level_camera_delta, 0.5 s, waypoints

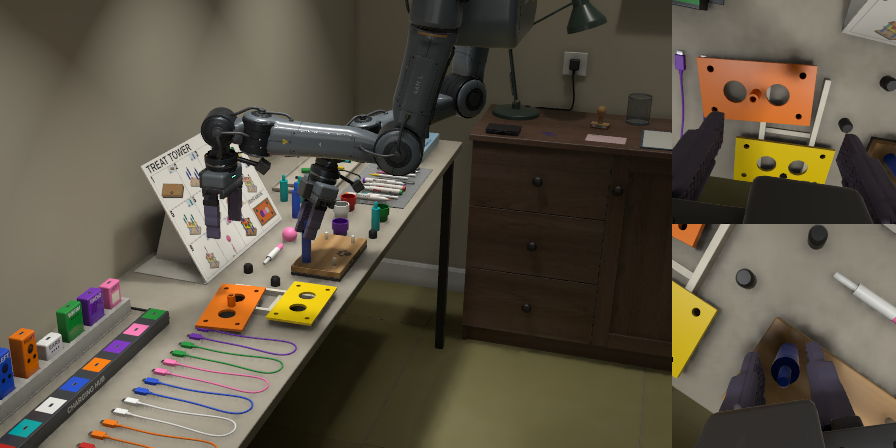R -67 823 2001, -31 94 -15, -44 0 90, 36. L -231 739 1835, 0 100 0, 32 0 95, 94. Base. Camera 926, 0 37 93, 100 0 0

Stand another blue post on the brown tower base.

R504447574501501499504 L500500500 B500499500
